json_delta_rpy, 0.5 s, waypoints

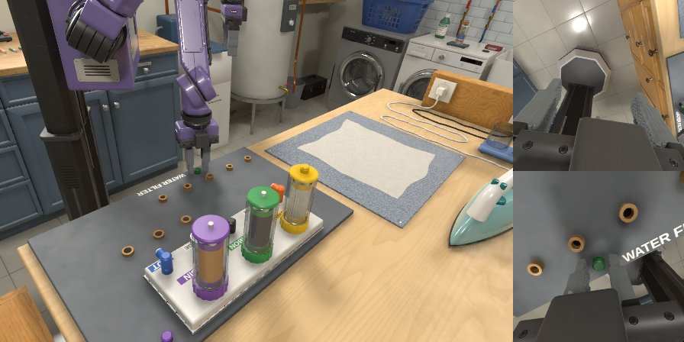R 290 -406 33, 0 0 -100, -98 -21 0, 29. L 417 -75 247, 0 0 -100, 0 -100 0, 94. Base. Camera 244 -1114 509, 23 79 -56, 97 -22 8

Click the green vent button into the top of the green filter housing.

{"right": {"position": {"x": -0.7, "y": 0.0, "z": -7.3}, "rotation": {"roll": 0.0, "pitch": 0.0, "yaw": 0.1}, "grip": 0.00}, "left": {"position": {"x": -0.1, "y": 0.0, "z": 0.0}}}
